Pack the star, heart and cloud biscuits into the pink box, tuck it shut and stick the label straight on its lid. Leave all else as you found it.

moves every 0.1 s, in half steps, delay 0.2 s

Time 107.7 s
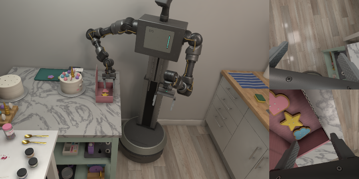C536 R473759608518589459595474485067e423670683 L566718502483585450405500532110e620722568

R535468621519490459500
R529472625523494464500
R526478629527498468500
R508480629531506473497
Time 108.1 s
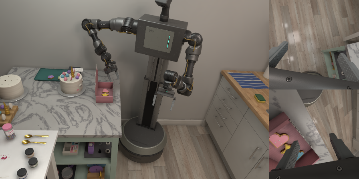C536 R481753633546584471585449487067e415649680 L566719502483585450405500532110e620722568

R483480622533512480500
R446482605534518489500e479438446
R416484581535522497500e487436449 Le503498502
R392484557533524503500e490434451
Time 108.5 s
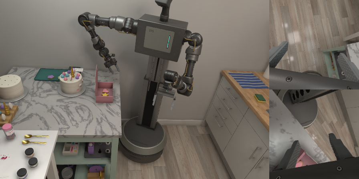C536 R478749658557581486575442469064e410636670 L566718502483585450405500532110e620722568

R381484541529524508500
R377480531524524511500
R376480522522526514497
R374476518520526516500
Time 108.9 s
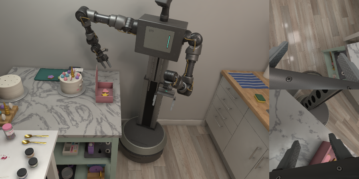C536 R455745668552586494570454445064e409623660 L566719502483585450405500532110e621722568

R376474515518526516500
R376472515515526517500
R375470514514528518500
R376466515512528520500
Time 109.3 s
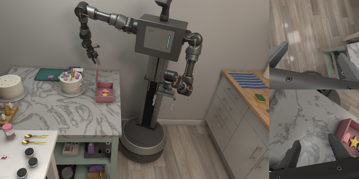C536 R429740671541591497562470427061e409614655 L566719502483585450405500532110e621722568

R378462513511528521500e507474495
R376460515511528521500
R379458515508528522500
R381454516507528523500
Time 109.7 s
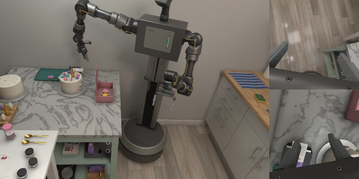C536 R403732674527596498548485414061e411608654 L566719502483585450405500532110e620722568

R382452517507530523500
R381450519504530524500
R380446520503530525500
R386446520503530525500
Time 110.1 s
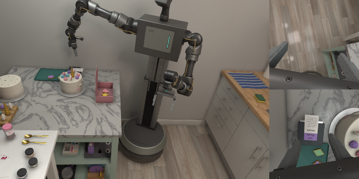C536 R378722678511599499530495405061e412605658 L566719502483585450405500532110e620722568

R392444522503530525500
R416454516500524520500
R447470512500516513500
R476486504
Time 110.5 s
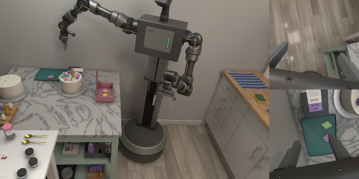C536 R357711682494600499511500401061e413604663 L566719502483585450405500532110e620722568

R492496501500502503500
hold
hold
hold
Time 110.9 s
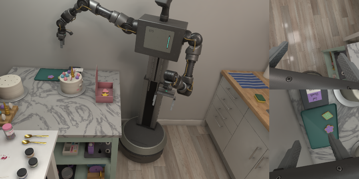C536 R353710682492600500507500400061e414605664 L566719502483585450405500532110e620722568

L500502500
R500508500e499510494 L500510500e500510500
R500520500e499522494 L500522500e500522500
R502534501e500534497 L501534498e498536499
R501542498e500542500 L500542500e500542500
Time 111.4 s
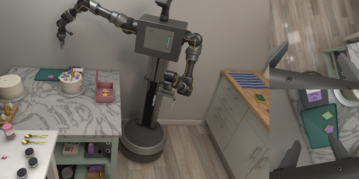C536 R353712683492600500508500400061e413607663 L566721502483585450405500532110e621724568

R501552498e498550499 L500552500e502546504
R500554500e497550500 L502554501e505546507
R502550501e499548502 L503550500e503544502
R500544500e500544500 L500542500e501544498
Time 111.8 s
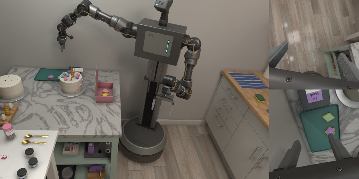C536 R353722682492600500508500400061e413616663 L566731502483585450405500532110e621733569

R500542500e500542500 L500540500e498542499
R501540498e500540500 L500540500e498542499
R503542500e500540500 L500542500e500542500
R500540500e500540500 L500540500e498542499
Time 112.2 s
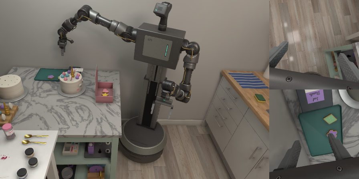C536 R353731682492600500508500400061e413626663 L566740502483585450405500532110e621742569

R500542500e500542500 L501542498e500544500
R500542500e500542500 L500544500e500544500
R502540501e501540498 L500542500e498542499
R500540500e501542498 L502542501e500544500
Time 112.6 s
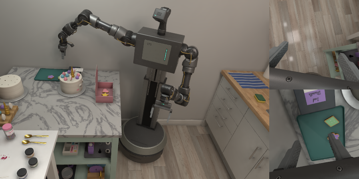C536 R353741682492600500508500400061e413634663 L566750502483585450405500532110e621751569

R500544500e500544500 L501542498e500544500
R500542500e500542500 L500542500e500544500
R500544500e500542500 L500544500e500544500
R500542500e500542500 L500542500e500542500
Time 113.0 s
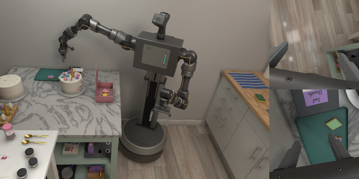C536 R353749683492600500508500400061e413643663 L566758502483585450405500532110e621760569

R503542500e500540500 L502542501e500542500
R500536500e501538498 L502536501e497542498
R500528500e502532497 L500528500e493540492
R500518500e502522497 L501518498e495528493
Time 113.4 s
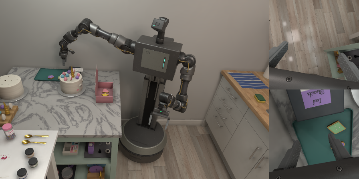C536 R353757682492600500508500400061e413652663 L566766502483585450405500532110e621769569

Re501508498
L500502500
hold
hold
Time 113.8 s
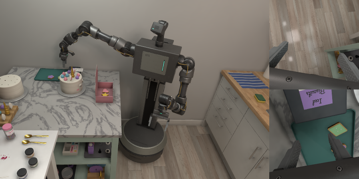C536 R353759682492600500508500400061e413654663 L566768502483585450405500532110e620772568

hold
R500522500
R502544501
R502566501
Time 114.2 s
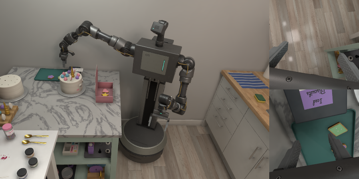C536 R353761682491600500508500400061e413655663 L566768502483585450405500532110e620772568

R499576502501500498500
R499576502
R500568500
R501548498
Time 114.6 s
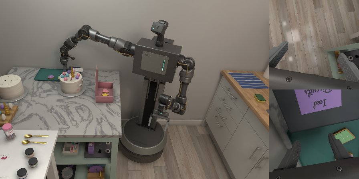C536 R353775683493600500507501400061e411667665 L566768502483585450405500532110e620772568

R502530501
R502520501
R500518500
R500512500
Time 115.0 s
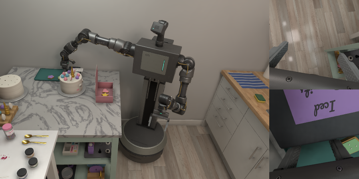C536 R353783683493600500508501400061e410673667 L566768502483585450405500532110e620772568

R500504500498502499500
hold
R500502500500500500500
hold
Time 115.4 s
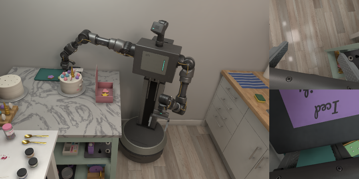C536 R353784683493600499507500400061e410675667 L566768502483585450405500532110e620772568

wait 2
R500504500
R500506500
hold
R498508499
R496508499500500503500
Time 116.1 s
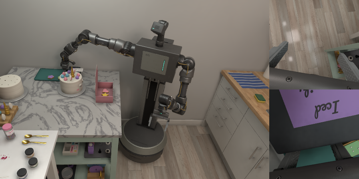C536 R353784683493600500507500400061e410675667 L566768502483585450405500532110e620772568

R488508499
R478508498499500507500
R471508498500500510500
R467508497500500510500
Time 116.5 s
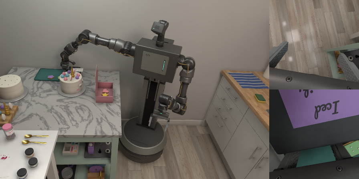C536 R352784683491600499507500400061e410676668 L566769502483585450405500532110e620772568

R466508498500500510500
R467508500499502512500
R474508497500502510500
hold
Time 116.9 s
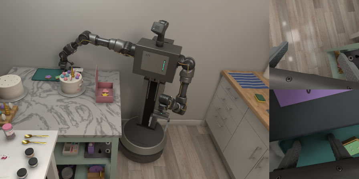C536 R346784682484599499508500400061e410678669 L566769502483585450405500532110e620772568

hold
hold
R493510499500500503500
R484508498499500507500
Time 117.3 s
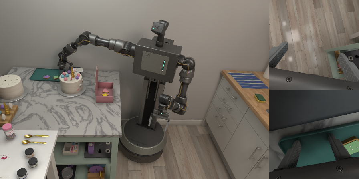C536 R344784682481598499507500400060e410679669 L566768502483585450405500532110e620772568

R472508496499500514500
R462508493500500520500
R455508490498500522500
R449508491499500524500
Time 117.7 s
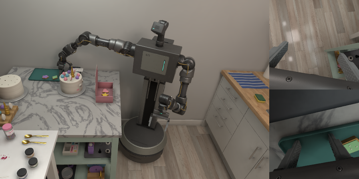C536 R339784681473596498507500400060e410679669 L566768502483585450405500532110e620772568

R447508489497500526500
R447508489497500526500
R449508488497500526500
R446506488497500526500
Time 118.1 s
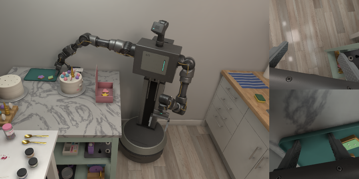C536 R329783678457590497507500400061e410683671 L566768502483585450405500532110e620772568

R446506488497500526500
R447506489497500526500
R449506488497500526500
R450506489497500526500
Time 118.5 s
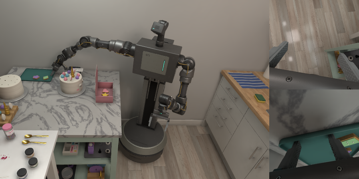C536 R318783676441581496507500400061e411691673 L566768502483585450405500532110e620772568

R450506489499500524500
R453506489498500522500
R462506490498500519500
R471506492499500514500
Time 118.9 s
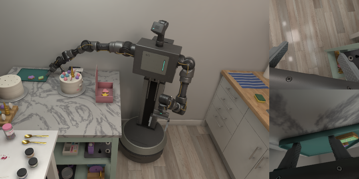C536 R308783674428569495507500400061e413703674 L566768502483585450405500532110e620772568

R484506495
hold
R500506500500500500500
hold
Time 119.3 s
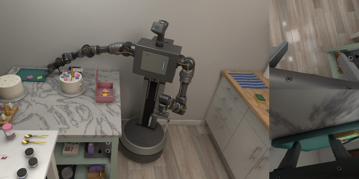C536 R304783673423564495507500400061e414711670 L566768502483585450405500532110e620772568

hold
R501506498
R501500498 L500494500
R501490498e501486498 L500484500e499484502
R500476500e501474496 L500470500e500470503
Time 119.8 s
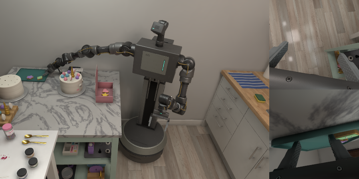C536 R304783673423564495507500400061e414710671 L566768502483585450405500532110e620772568

R500460500e500460497 L500460500e502458501
R503450500e499448507 L502454501e498456499
R503442500e499438512 L500446500e495454496
R502448501e498444506 L500448500e495454496
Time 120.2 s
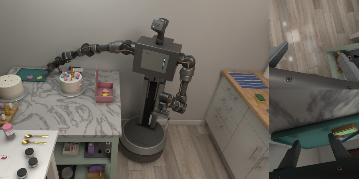C536 R304777673423564495507500400061e414703671 L566762502483585450405500532110e620765568

R499454502e499452502 L500454500e498456499
R498458499e501460498 L500460500e502458501
R501458498e500458500 L500458500e500458500
R503458500e500460500 L500460500e502458501
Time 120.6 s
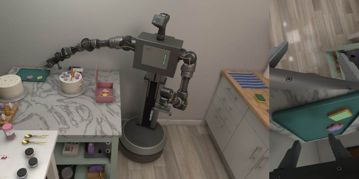C536 R304766673423564495507500400061e414692672 L566751502483585450405500532110e619756567

R502456501e500458500 L500458500e502456501
R500456500e501458498 L500456500e502456501
R500454500e500454500 L501454498e500456500
R500456500e500454500 L501454498e500456500
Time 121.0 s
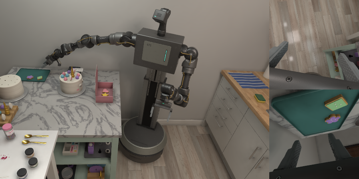C536 R304756673423564495507500400061e414683672 L566741502483585450405500532110e619747567

R500456500e500456500 L502456501e500456500
R501458498e500460500 L502460501e502458501
R502456501e502456501 L500458500e502456501
R502456501e500456500 L500456500e500456500
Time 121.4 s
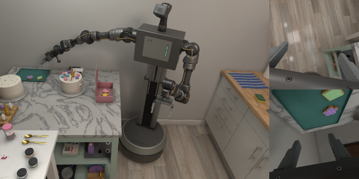C536 R304749673423564495507500400061e414674672 L566733502483585450405500532110e619738567

R500456500e500458500 L500456500e500456500
R501458498e501458498 L500458500e502458501
R500464500e502466494 L500464500e505458504
R500470500e503478490 L500474500e508462506
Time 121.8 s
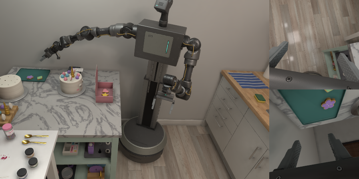C536 R304740673423564495507500400061e414665672 L566724502483585450405500532110e619729567

Re502490494 L503486500e505478507
R501496498 Le500494503
hold
hold
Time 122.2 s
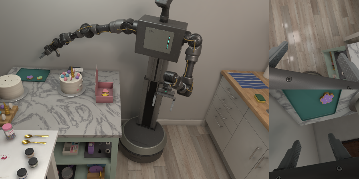C536 R304735673424564495507500400061e414663670 L566720502483585450405500532110e620724568

hold
hold
R506502482498494496500 L508502486493508492500
R515506455496484489500 L516508470484520482494
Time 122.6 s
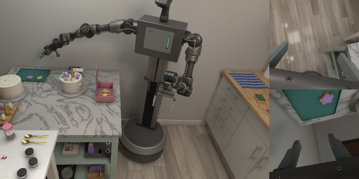C536 R304735673423564495507500400061e414662670 L566720502483585450405500532110e620724568

R531514412492468481500 L530512442470540467500
R546518376487452475500 L539514421460558454494
R561516357484444472500 L539512414455568444500
R571512357481442472503 L532510421456572443496
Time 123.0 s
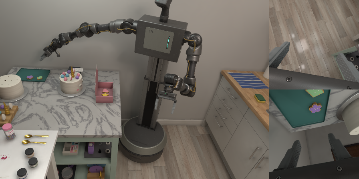C536 R309738657435572476527493404061e413660669 L571722491486577438419527552100e631722564

R579510364481444475500 L520506432459572442500
R585508369480444477500 L509506443462574442495
R590504372482444478500 L501506450464576442500
R593500375482446481505 L494510459468576444496
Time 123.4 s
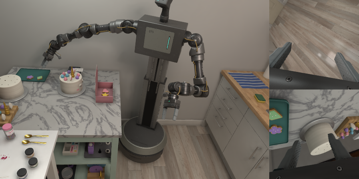C536 R325740629464576446559474424061e412661663 L576724477480563425472570566091e653710551

R593498378484448482500 L489510469468576444500
R598498378485446483500 L484510478469578443495
R600494382487446487500 L478510486470582444500
R598490388489450489500 L475512493472582448495
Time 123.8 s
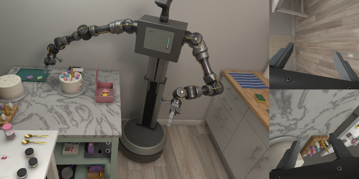C536 R344740603497571430578458454066e411662654 L574726470464557426536581546082e664695541

R602488389490450490500 L472510503473584451500
R602486392493452492503 L469510511473584453495
R603486398494452495500 L465506518472586455500
R603484401495454496500 L465502526472588458500
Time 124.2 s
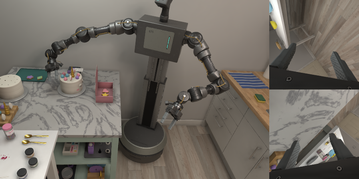C536 R364738580527566430586451486066e410661643 L568728470446560441576564496072e666686534

R604484403498454499500 L463494534474590462500
R607480406499456502500 L462488539474590465500
R609478410499456504500 L461480543476592466500
R608476414501458506500 L464472546476592469497
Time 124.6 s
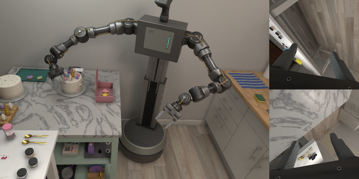C536 R386735560549564441585450516069e410656630 L560727476434568468568536436072e662676526

R610474418501458508500 L467458548477594471500
R610474424503460512500 L474450546478592470500
R613470431503460515500 L480436545476592469500
R616468433504460518500 L485428542478590470500e413390455
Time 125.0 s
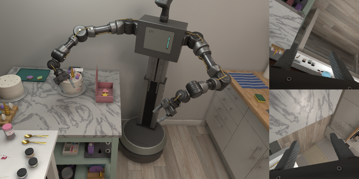C536 R408730543560568458580455540069e412647616 L554720486439579498518511402069e651662515

R615466440501460521500 L495438529484568475500e431396469
R617462444501460524500e533446429 L499454517491544483500e452418480
R617460452501460528500e535450433 L503478510495520491500
R623456454500458533500e543442429
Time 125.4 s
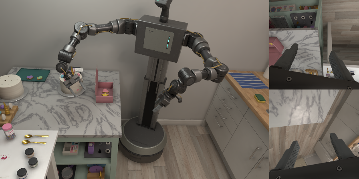C536 R432724530558578476571465561069e417636602 L552708492457589514470500405069e637643509

R621458463500458538500e551434428 L503502500
R619454469499456543500e560436427
R618452478497452549500
R608454488495452552500
